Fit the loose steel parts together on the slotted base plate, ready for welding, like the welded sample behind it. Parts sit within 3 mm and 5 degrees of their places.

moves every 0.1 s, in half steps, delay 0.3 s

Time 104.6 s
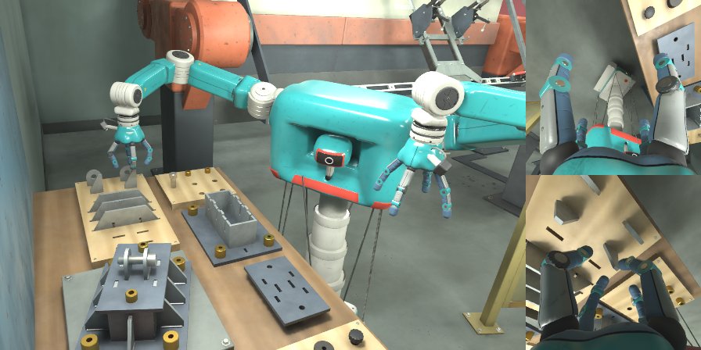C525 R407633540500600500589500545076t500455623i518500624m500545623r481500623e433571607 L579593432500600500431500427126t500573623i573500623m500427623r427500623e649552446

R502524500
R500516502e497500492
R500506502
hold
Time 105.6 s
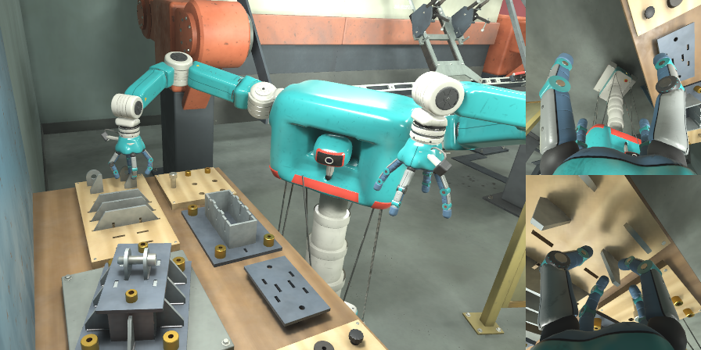C525 R407642540500600500589500545076t500455623i518500624m500545623r481500623e432572607 L579593432500600500431500427126t500573623i573500623m500427623r427500623e649552446

Ri490500495r510500495
Ri490500495r511500495
Ri489500494r511500494
hold
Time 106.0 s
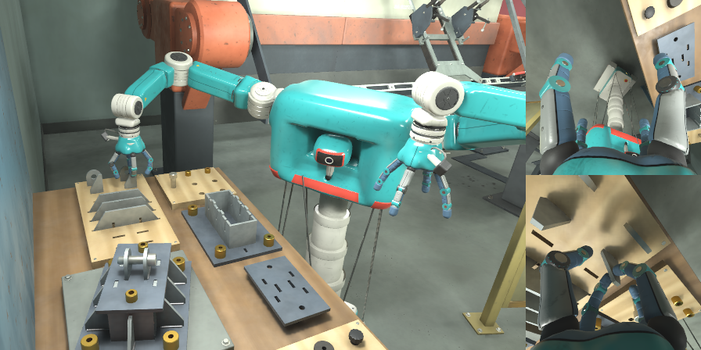C525 R408642540500600500589500545076t500455623i508500620m500545623r490500621e432572607 L579593432500600500431500427126t500573623i573500623m500427623r427500623e649552446

hold
R500486500
R502470500500498500500
R510450495500490500500
R519436488500482500500
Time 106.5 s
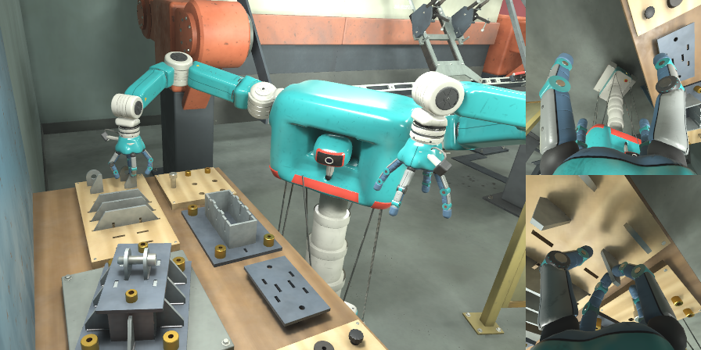C525 R408642540500600500589500545076t500455623i507500620m500545623r492500621e432572607 L579593432500600500431500427126t500573623i573500623m500427623r427500623e649552446

R539436472500474500500
R560444454500470500500
R573458443500470500500
R578470440500470500500
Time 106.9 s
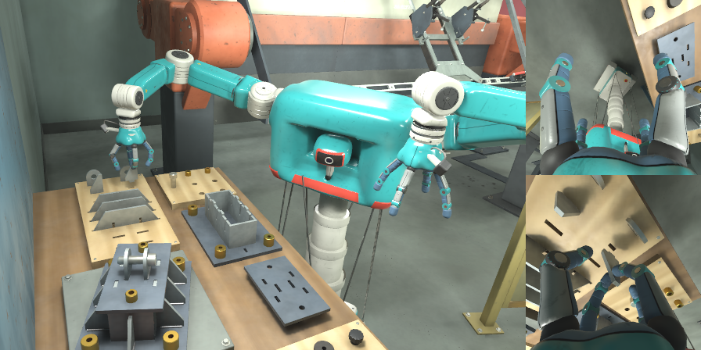C525 R409632538500600500586500551076t500455623i507500620m500545623r492500621e433570607 L579593432500600500431500427126t500573623i573500623m500427623r427500623e649552446

R580476440500468498500
R580476440500470498500e490500439
R580476440500470500500
R580476440500468500500
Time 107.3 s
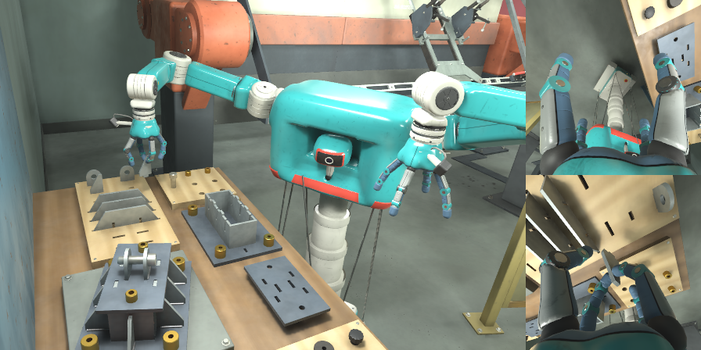C525 R422624528500600500574500568076t500455623i507500620m500545623r492500621e431570599 L579593432500600500431500427126t500573623i573500623m500427623r427500623e649552446

R578478440500470500500
R578478440500470500500
R580478438498470500500
R580476438498470498500e516494416
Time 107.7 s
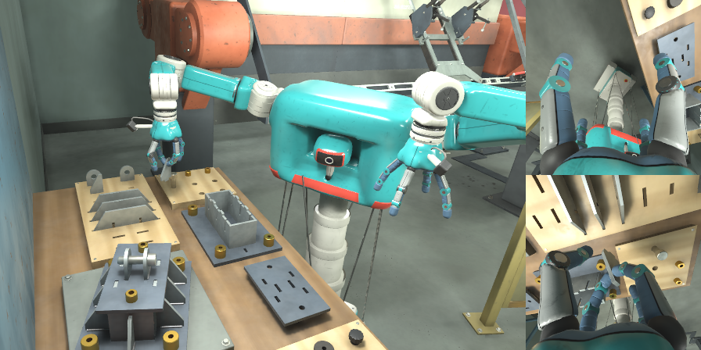C525 R442618513500600500553500585076t500455623i507500620m500545623r492500621e429571584 L579593432500600500431500427126t500573623i573500623m500427623r427500623e649552446

R578476440500470500500e524490413
R579478442500468500500e530492413
R580478440500468500500
R580476440498470500500
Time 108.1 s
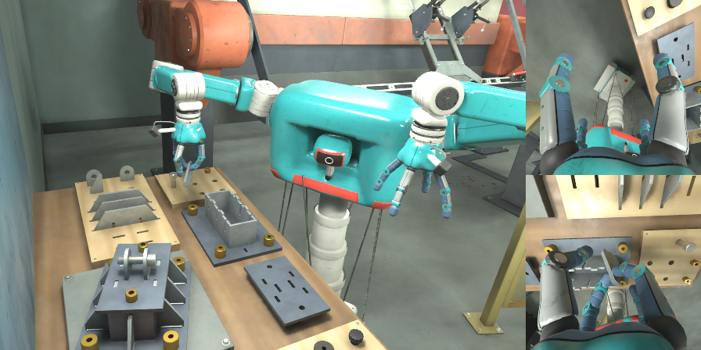C525 R458615501501600500535500594076t500455623i507500620m500545623r492500621e431571565 L579593432500600500431500427126t500573623i573500623m500427623r427500623e649552446

R578478440498470500500
R578480440498470500500
R578494440500470500500
R575514444500470500500
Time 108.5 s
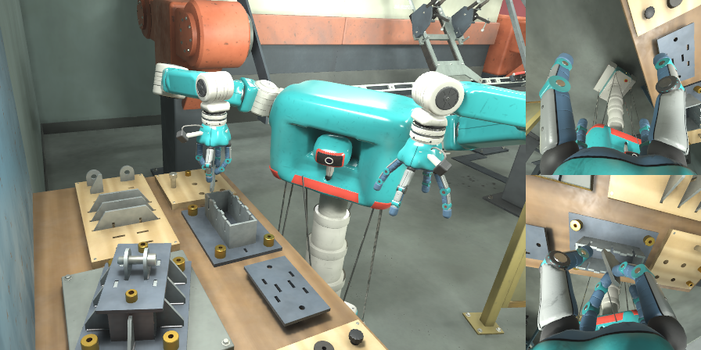C525 R478610485501600500508500600076t500455623i507500620m500545623r492500621e439569546 L579593432500600500431500427126t500573623i573500623m500427623r427500623e649552446

R556548458498470500500
R536576474498468500500
R515594488498468500500
R506594497498470498500
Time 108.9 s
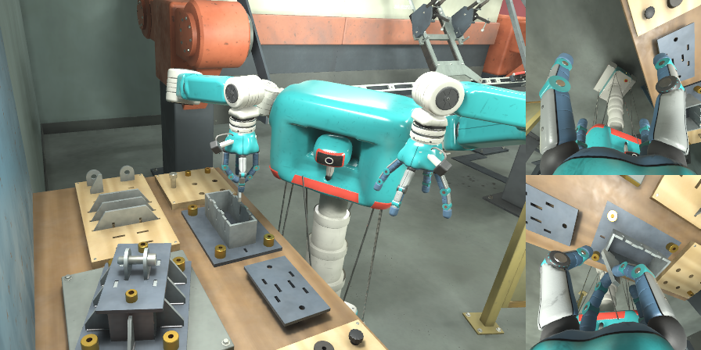C525 R495610472501600501485499599076t500455623i507500620m500545623r492500621e452569529 L579593432500600500431500427126t500573623i573500623m500427623r427500623e649552446

R500578502500476500500
R500558502500484500500
R502536502500492500500
R500516502
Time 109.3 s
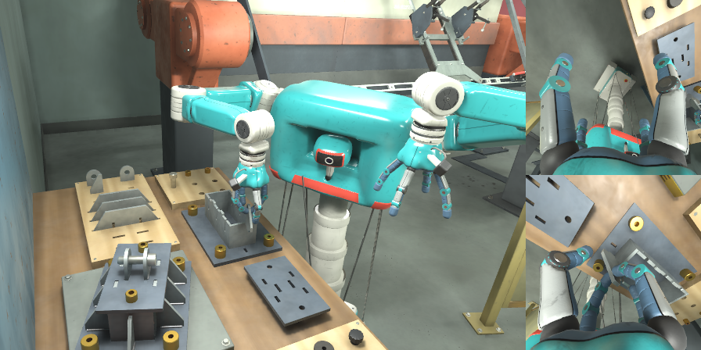C525 R500629468501600500462501592076t500455623i507500620m500545623r492500621e454580525 L579593432500600500431500427126t500573623i573500623m500427623r427500623e649552446

R500504502
R500500502
hold
hold
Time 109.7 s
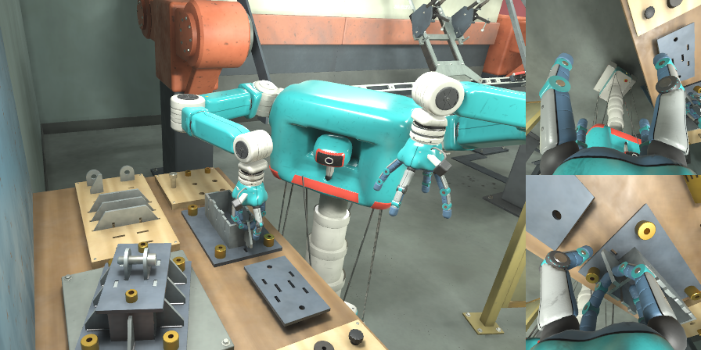C525 R500639468501600500455500589076t500455623i507500620m500545623r492500621e453585525 L579593432500600500431500427126t500573623i573500623m500427623r427500623e649552446

R500498502
R498500504498500498500
R495502507
R493504507498500496500
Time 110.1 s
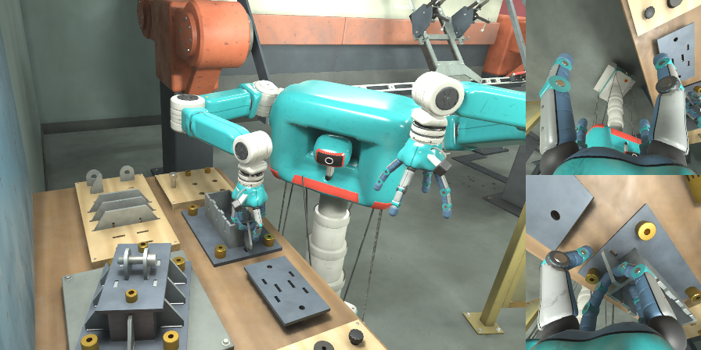C525 R500639468501600500455500589076t500455623i507500620m500545623r492500621e453585525 L579593432500600500431500427126t500573623i573500623m500427623r427500623e649552446

R496506504
R498506504
R500508504
R500508502
